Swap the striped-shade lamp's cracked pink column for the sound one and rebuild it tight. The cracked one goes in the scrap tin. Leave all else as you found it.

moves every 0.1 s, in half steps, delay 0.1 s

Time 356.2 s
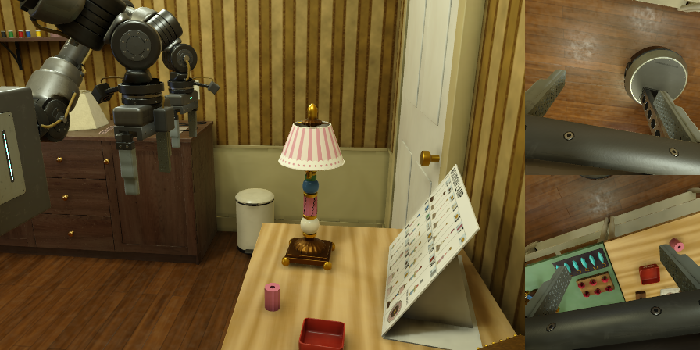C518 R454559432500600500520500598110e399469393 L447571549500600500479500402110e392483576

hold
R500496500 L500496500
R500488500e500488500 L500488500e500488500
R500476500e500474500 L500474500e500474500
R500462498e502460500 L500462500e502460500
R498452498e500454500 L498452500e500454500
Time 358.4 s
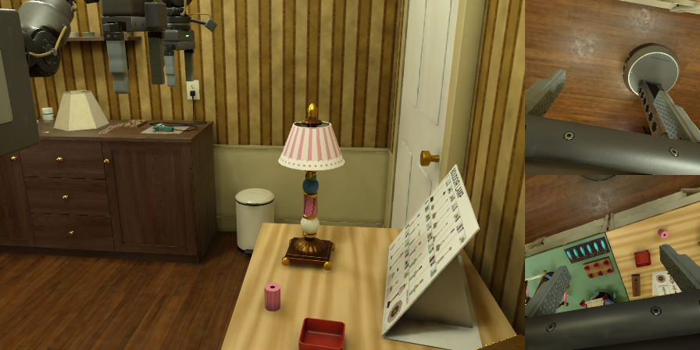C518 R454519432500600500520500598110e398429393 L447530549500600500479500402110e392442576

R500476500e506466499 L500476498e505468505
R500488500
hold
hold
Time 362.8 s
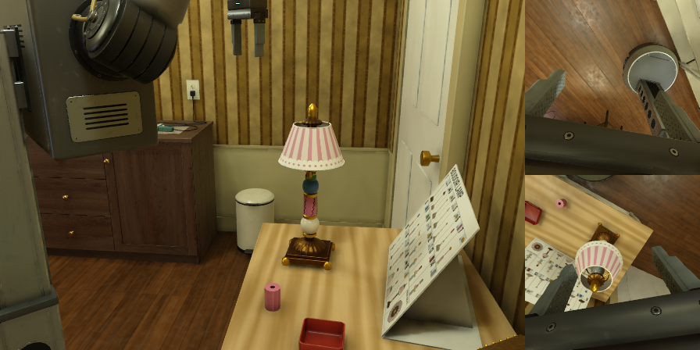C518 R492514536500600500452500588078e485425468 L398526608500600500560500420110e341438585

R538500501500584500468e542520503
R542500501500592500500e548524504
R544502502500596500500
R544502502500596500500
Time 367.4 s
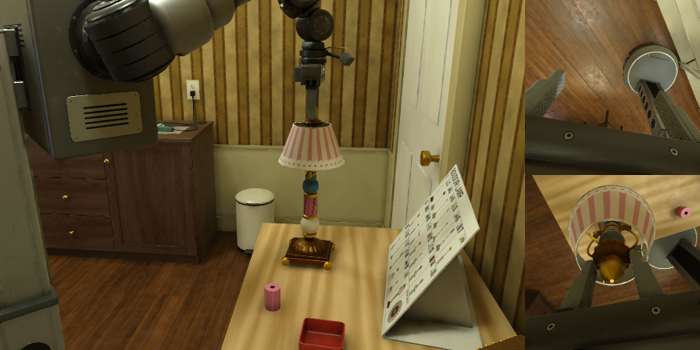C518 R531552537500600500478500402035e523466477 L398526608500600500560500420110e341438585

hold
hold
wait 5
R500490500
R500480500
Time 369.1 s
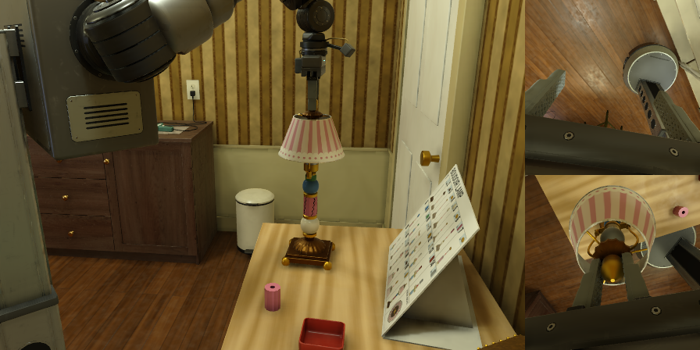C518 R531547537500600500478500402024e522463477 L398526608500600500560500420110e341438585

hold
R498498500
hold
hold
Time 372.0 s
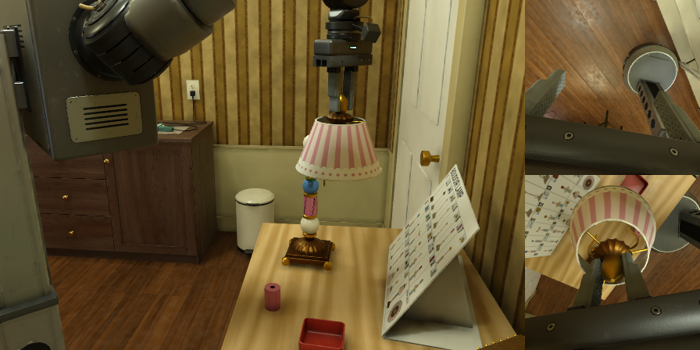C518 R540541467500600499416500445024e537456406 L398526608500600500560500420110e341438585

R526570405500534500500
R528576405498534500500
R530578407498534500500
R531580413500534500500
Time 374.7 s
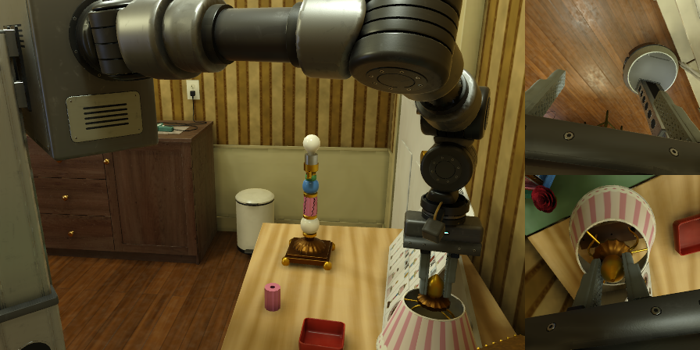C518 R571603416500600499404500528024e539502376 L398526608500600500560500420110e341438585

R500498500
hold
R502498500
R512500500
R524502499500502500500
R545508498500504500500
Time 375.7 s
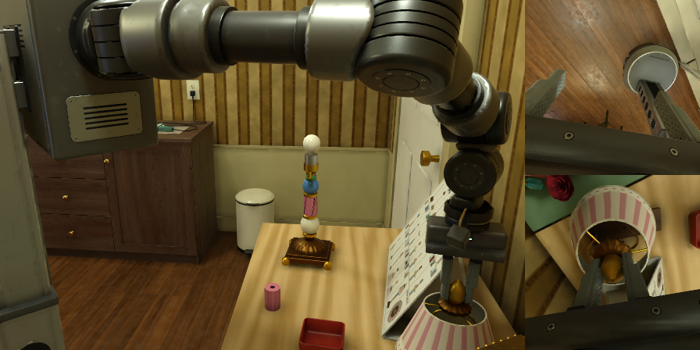C518 R581607416499600500405499530024e542504383 L398526608500600500560500420110e341438585

R500518498
R498512500
R498510500
R500506500
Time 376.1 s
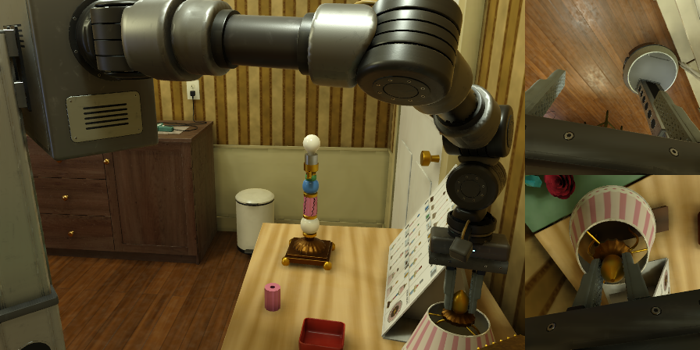C518 R581610415500600500405500531024e542506383 L398526608500600500560500420110e341438585

hold
hold
hold
R500502500
R500508500
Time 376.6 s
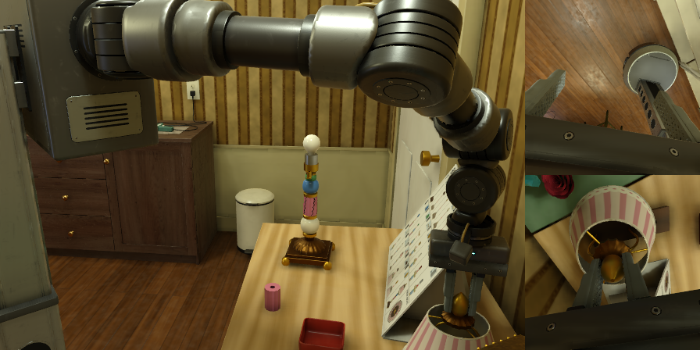C518 R582611415500600499405500531024e542506384 L398526608500600500560500420110e341438585

R500512500
R500510500
R500506500
hold
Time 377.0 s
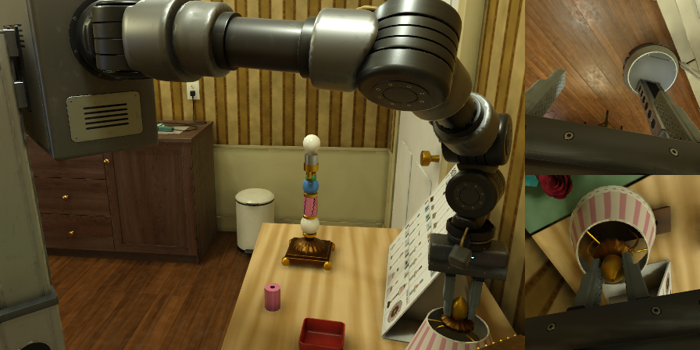C518 R582613415500600499405500531024e543507384 L398526608500600500560500420110e341438585

hold
hold
R500498500500500502518
hold
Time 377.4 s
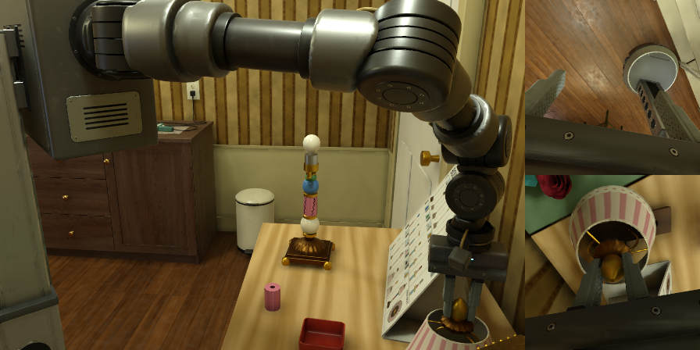C518 R582613415500600499405500531024e543507385 L398526608500600500560500420110e341438585

R500500500500500500500
R498500500
hold
hold
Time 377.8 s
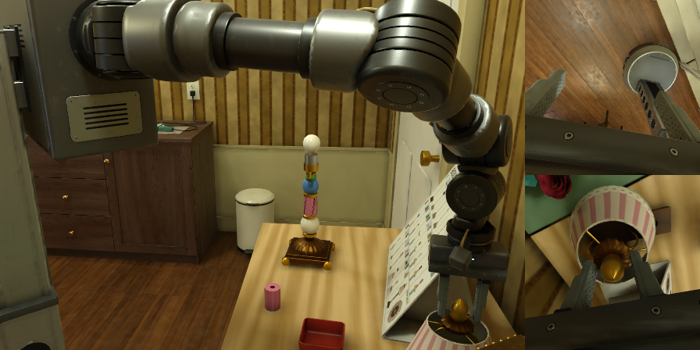C518 R582613415500600500405500531042e543508385 L398526608500600500560500420110e341438585

R500492500
R500480500
R500460502500502500522
R498444504
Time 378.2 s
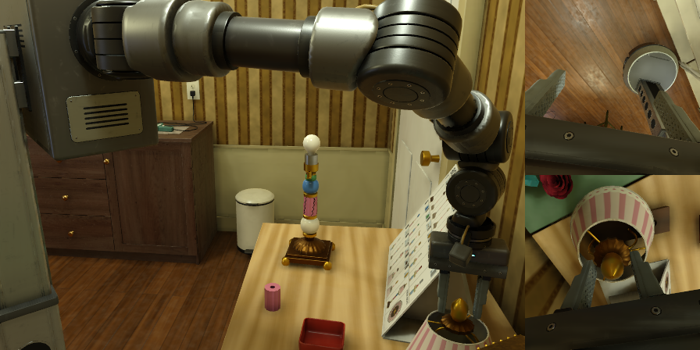C518 R582610415500600500405500531042e542506383 L398526608500600500560500420110e341438585

R492430519500506500500e495462489
R480426544500508500500
R471426571500512500500
R462430590500514502500
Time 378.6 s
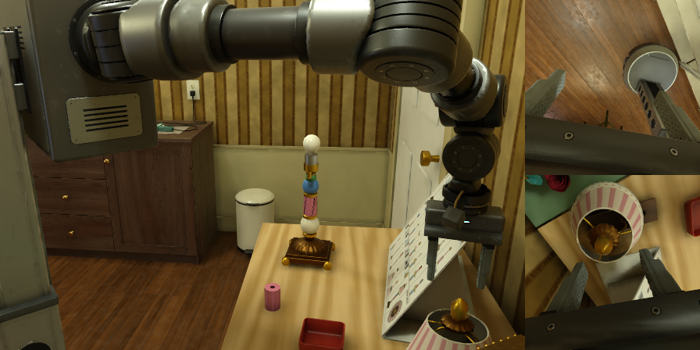C518 R578596423500600500407500536064e542499383 L398525608500600500560500420110e341438585

R459434602500516502500
R457442603500514500500
R454444605500514500500e518466563
R454446605500514500500e517456573
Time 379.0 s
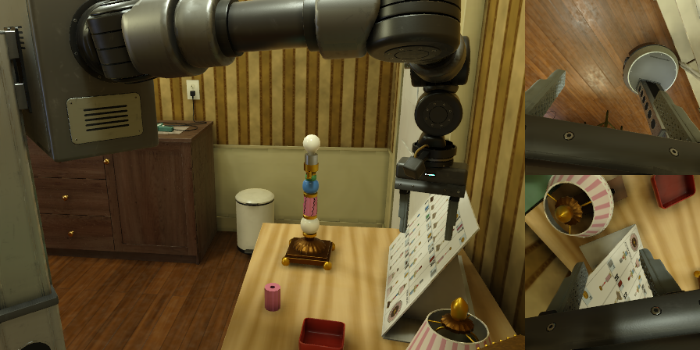C518 R571586440500600500410500544064e544495389 L398526608500600500560500420110e341438585

R454448607500516502500e516450585
R454452609500516502500e512454584
R454452609500516500500e507450592
R454456607500514500500e501452591
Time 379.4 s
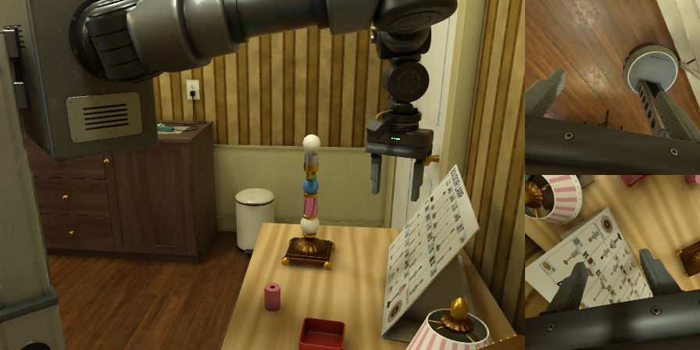C518 R562574463500600499416500554064e548484409 L398526608500600500560500420110e341438585

R454454609500514500500
R454456609500514500500
R454458611502516500500e485460601
R454460611502516500500e477454604
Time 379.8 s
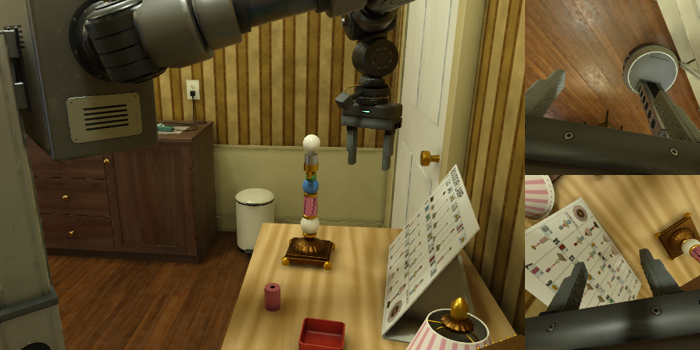C518 R554567482500600499421501561064e547479423 L398526608500600500560500420110e341438585

R454462611500516500500
R452464611500514500500
R451466613502514500500
R454468611502514500500
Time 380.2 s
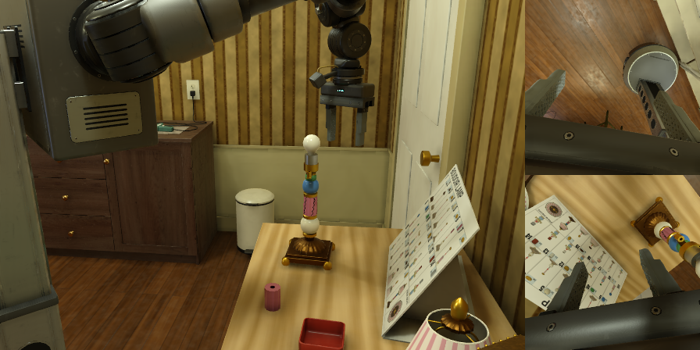C518 R544559507500600500429500570064e541471448 L398526608500600500560500420110e341438585

R454474611500516500500e452490605
R451482613500516500500e444494610
R454494607500514500500e443504602
R460510592502510500500e451514585
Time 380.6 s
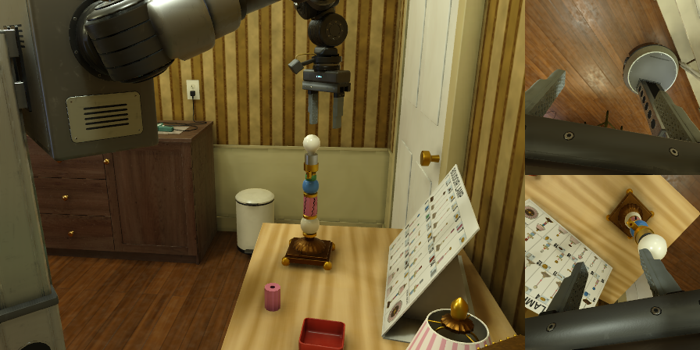C518 R535555528500600499436500577064e531470469 L398526608500600500560500420110e341438585

R474522563502508500500e468526560
R486528534502506500500e484522534
R497526512e496520516
R500514500500502500500
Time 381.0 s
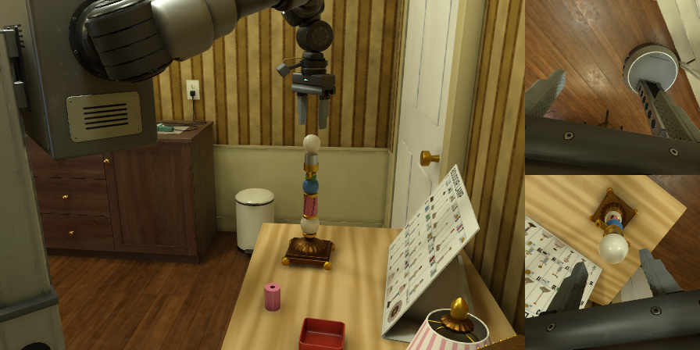C518 R531560538500600500440500580064e526475478 L398526608500600500560500420110e341438585

hold
hold
hold
R500514500
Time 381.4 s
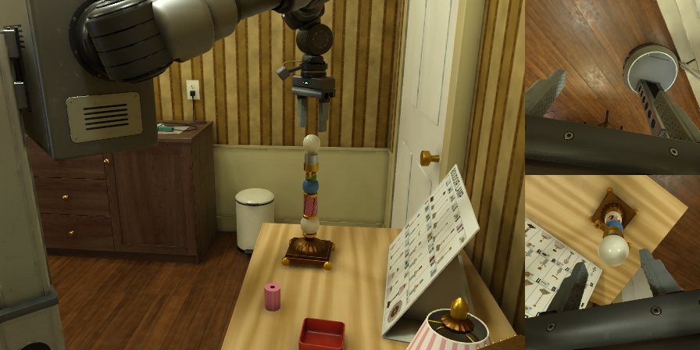C518 R531560537500600500440500580064e526475478 L398526608500600500560500420110e341438585

R500530500
R500550500
R500560500
R500552500
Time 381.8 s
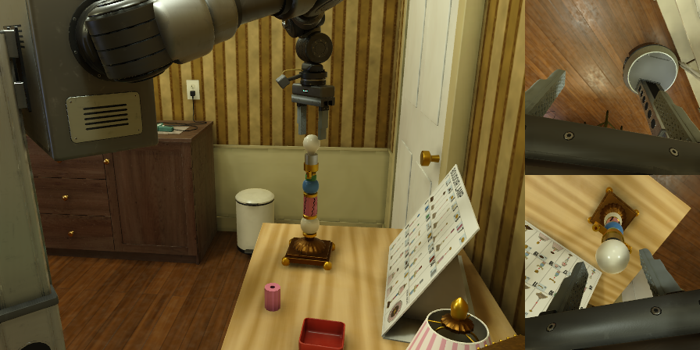C518 R531568537500600499440500580064e527481479 L398526608500600500560500420110e341438585

R500534500
R500514500
hold
hold
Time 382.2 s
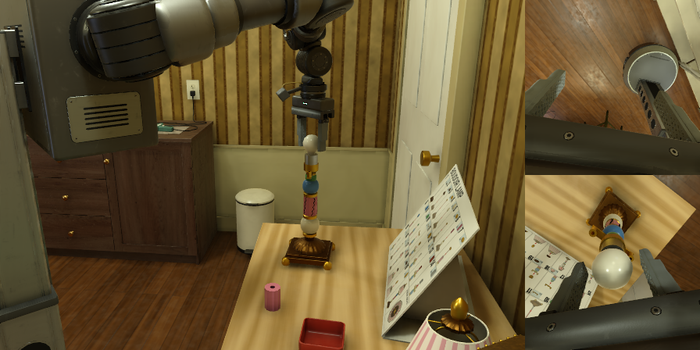C518 R531573538500600500440500580064e528484479 L398526608500600500560500420110e341438585

R498500500500500498477
R500500500
hold
hold
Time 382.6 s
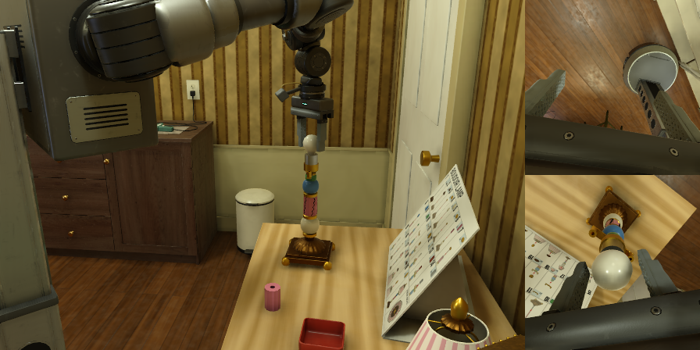C518 R531573538501600500440501580046e528484480 L398526608500600500560500420110e341438585

hold
R500500500502500500496
hold
hold
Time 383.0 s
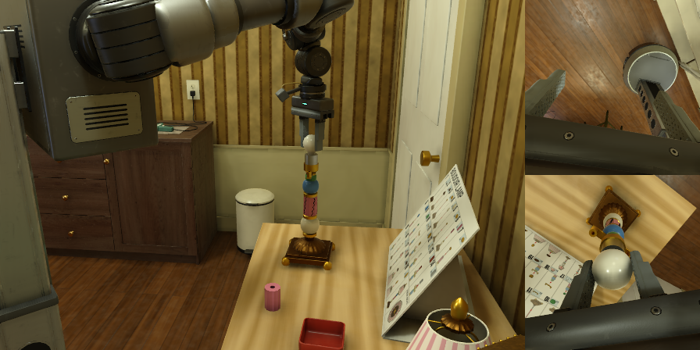C518 R531573537501600500440500580043e528484479 L398526608500600500560500420110e341438585

hold
R498500500500500502500
hold
hold
R500500500500454500500
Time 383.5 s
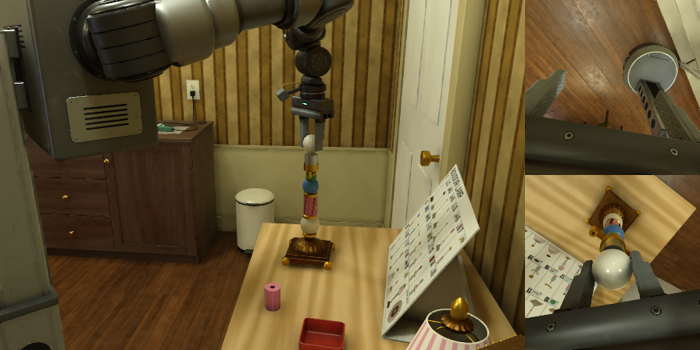C518 R531573537500600500440500580043e528484479 L398526608500600500560500420110e341438585

R500500500500410500500e492478503
R500500500500380500500
R498500500500378500500e485466506
R498500500500378500500
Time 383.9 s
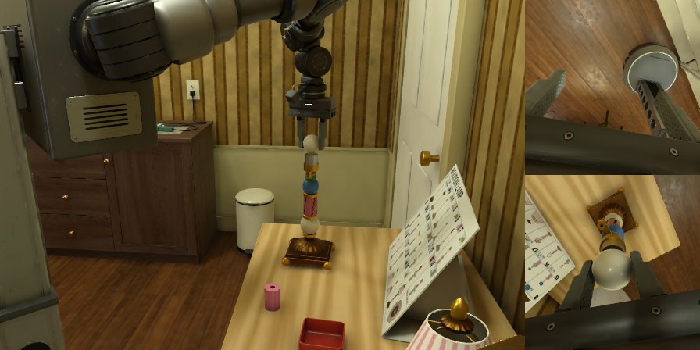C518 R531573537501600500406500534043e527481480 L398526608500600500560500420110e341438585

R500500500500378502500
R500500500498376502500e489486505
R498500500498378500500e496496501
R498500500500378500500e500502500
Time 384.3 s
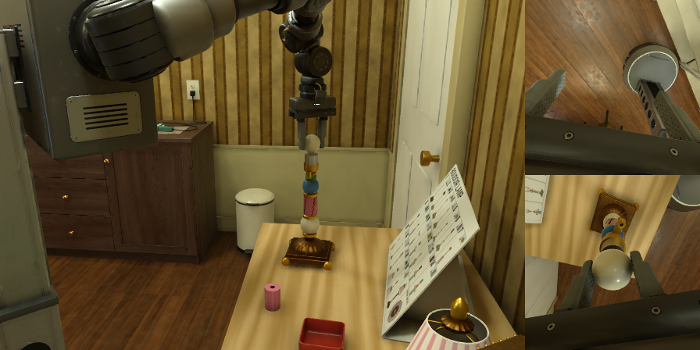C518 R531573538500600500411500455043e525476481 L398526608500600500560500420110e341438585

R500500500500378502500
R498500500500376502500e500502502
R498500500500378500500e502504500
R498500500498378500500e502506500
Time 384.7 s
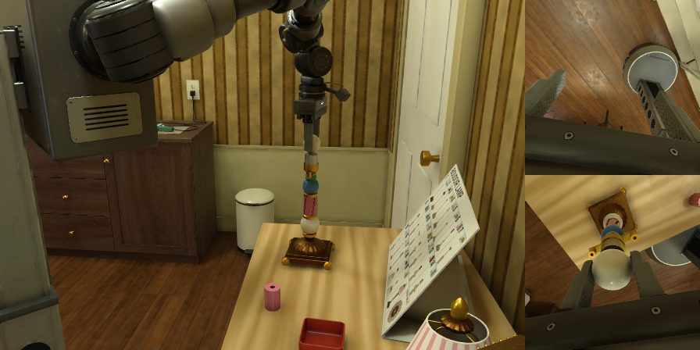C518 R531573538500600500482500402043e525476481 L398526608500600500560500420110e341438585

R500500500498378500500e498500502
R500500500500378500500e500502502
R500500500500378500500
R500500500500378500500e498498502
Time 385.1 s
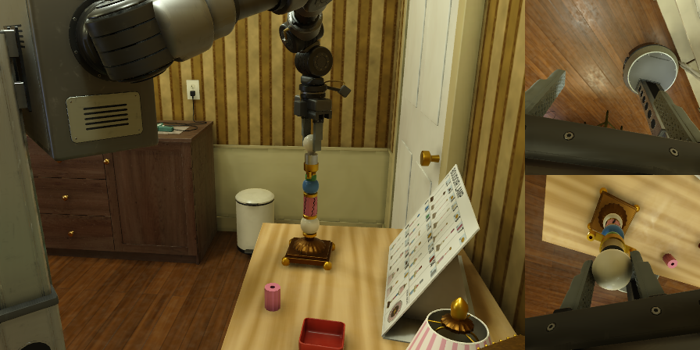C518 R531573538500600500551500414043e525476481 L398526608500600500560500420110e341438585

R500500500500378500500e500500500
R500500500500378500500e504506499
R500500500500378500500e498500504
R500500500500378500500e500502500
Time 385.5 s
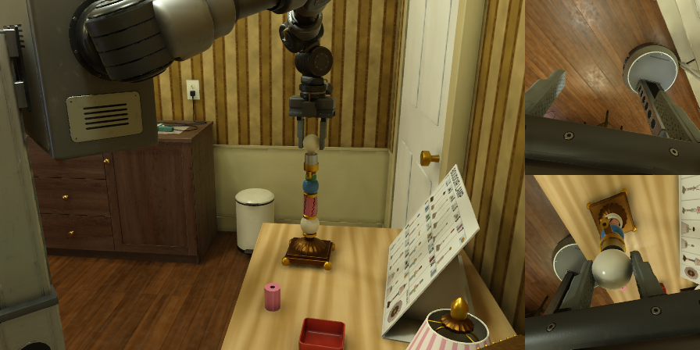C518 R531573538500600500599500488043e524475481 L398526608500600500560500420110e341438585

R500500500500378500500e500502500
R500500500500378500500e500500500
R500500500500378500500e500500500
R500500500500376500500e500498498
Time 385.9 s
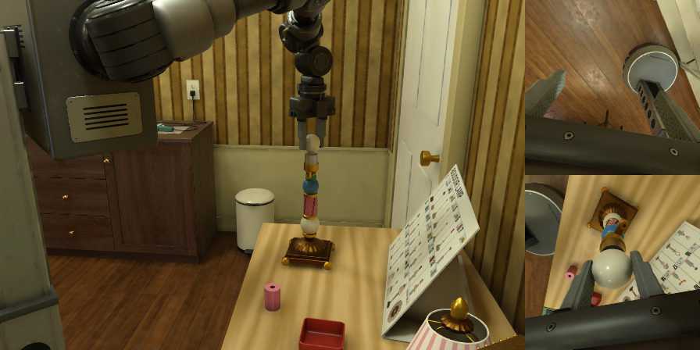C518 R531573538500600500583500556043e524476481 L398526608500600500560500420110e341438585

R500500500500376500500
R500502500500378500500
R500502500500386500500
R500502500500422500500
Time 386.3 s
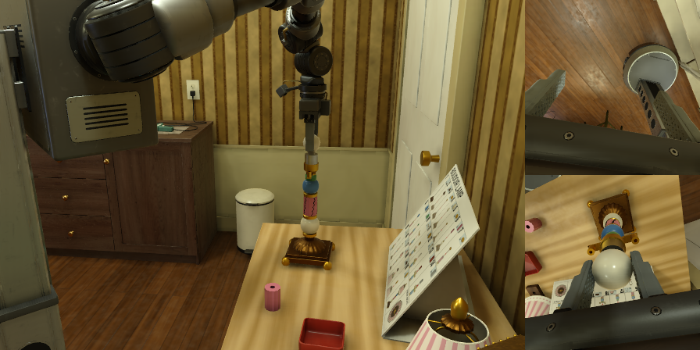C518 R531573537500600500506500600043e522472482 L398526608500600500560500420110e341438585

hold
hold
hold
hold
R500502500500500500511
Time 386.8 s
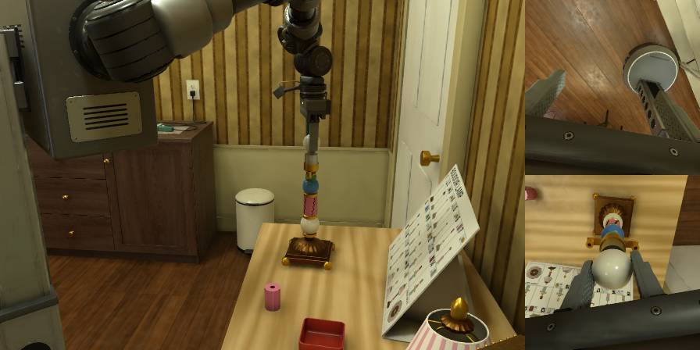C518 R531573538500600500491500600043e521471482 L398526608500600500560500420110e341438585

hold
hold
hold
hold
hold
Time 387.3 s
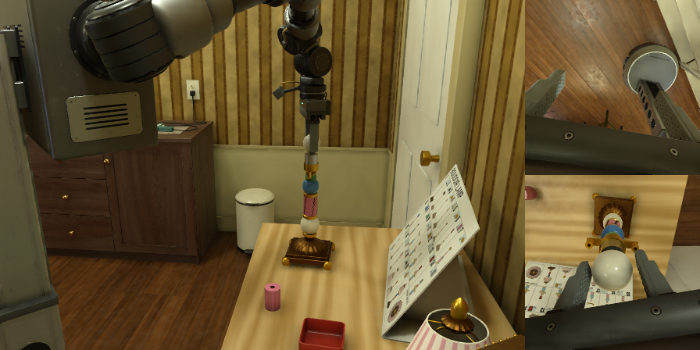C518 R531573538500600500491500600054e521472482 L398526608500600500560500420110e341438585

R500498500500526500500
R500498500500568500500
R500500500502602500500
R500502498502618500500
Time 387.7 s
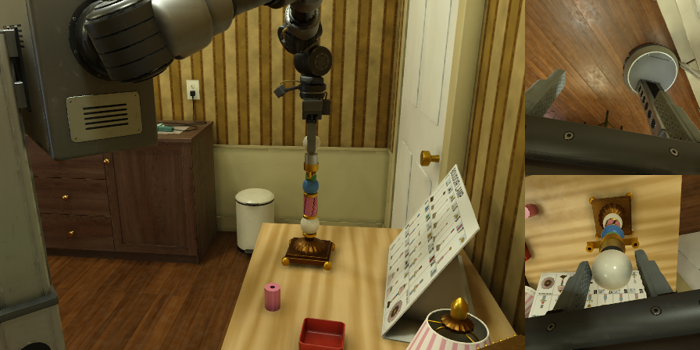C518 R531573538500600500518500598054e522473482 L398526608500600500560500420110e341438585

R500500498500620500500
R500500498500620500500
R500500500500620500500
R500500500500620500500
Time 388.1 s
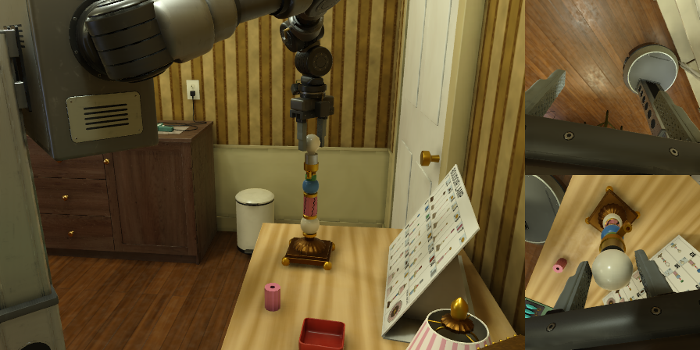C518 R531573537500600500583500555054e526478480 L398526608500600500560500420110e341438585

R500500500500620500500
R500500500500618500500
R498500498500618500500e504514501
R500500500500618500500e498500504
